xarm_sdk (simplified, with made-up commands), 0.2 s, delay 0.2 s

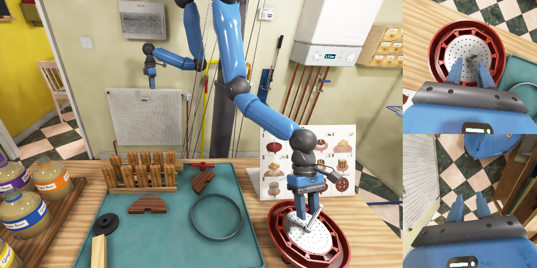R 284 -267 215, 0 0 -100, 0 100 0, 30. L 42 783 120, 9 50 -86, 98 -19 -1, 35. Base. Camera 508 967 617, -37 -76 -53, -91 41 5
right.set_servo_cartesian([284.3, -267.4, 215.4, -180.0, 0.0, 180.0])
right.set_gripper_position(272)
left.set_servo_cartesian([42.0, 782.6, 120.2, -179.7, -30.6, 79.2])
left.set_gripper_position(320)
base.move(0.0, 0.0, 0.0)

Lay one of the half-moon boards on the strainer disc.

right.set_servo_cartesian([284.5, -267.3, 215.4, -180.0, 0.0, 180.0])
left.set_servo_cartesian([69.4, 735.6, 127.5, -179.8, -28.8, 57.3])
left.set_gripper_position(722)
base.move(0.0, -0.1, 0.0)
